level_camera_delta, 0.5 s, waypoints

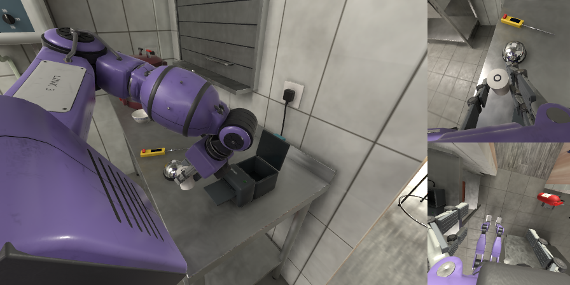R 405 165 173, 0 100 0, 53 0 -85, 128. L -80 387 410, -53 79 31, 56 5 83, 42. Camera 490, 0 56 83, 100 0 0

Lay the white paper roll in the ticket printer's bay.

L640436528458529455494
